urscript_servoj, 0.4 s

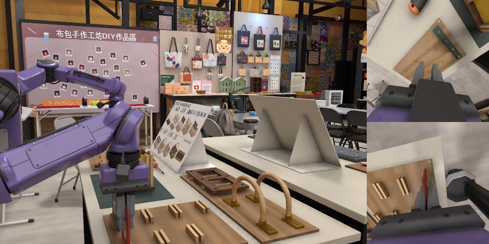R joints 143 126 47 125 -58 -140 -23, 317 -486 67, 0 -1 -100, -99 12 0, 7. L joints 122 52 53 104 -47 -90 9, 503 254 118, 0 0 -100, -88 -48 0, 22. Torso joints 683. Base. Camera 143 -1082 363, 46 88 -14, 89 -46 0
servoj([2.4971, 2.1943, 0.8237, 2.1764, -1.0128, -2.4381, -0.4000]) # right
rq_move(235) # right
servoj([2.1376, 0.9046, 0.9207, 1.8163, -0.8181, -1.5636, 0.1558]) # left
rq_move(196) # left
set_torso([0.683])
set_base([0.000, 0.000, 0.0000])

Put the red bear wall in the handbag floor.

servoj([2.4096, 2.0939, 0.9654, 2.1953, -0.8415, -2.4754, -0.3032]) # right
rq_move(254) # right
servoj([2.1379, 0.9058, 0.9204, 1.8172, -0.8186, -1.5635, 0.1558]) # left
set_base([0.000, 0.000, 0.0003])
